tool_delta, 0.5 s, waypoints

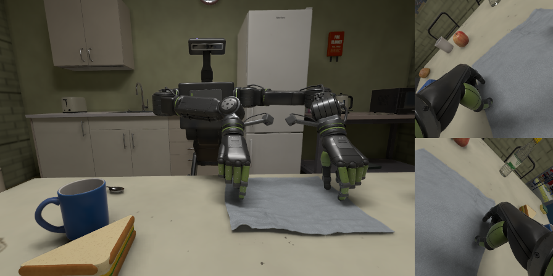R 80 215 444, 0 100 0, -5 0 -100, 26, tips 15 18 124, 15 76 125, 6 44 75, -10 40 66, -21 39 59. L 315 219 437, -1 100 1, 7 -1 100, 26, tips 15 -18 124, 15 -75 125, 6 -44 74, -10 -40 67, -22 -39 59. Camera 989, 0 18 98, 100 2 0

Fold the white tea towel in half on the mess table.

R499500511500500499501t500500500i500500500m500500500r500500500l500500500 L500500509500500500501t500500500i500500500m500500500r500500500l501500501
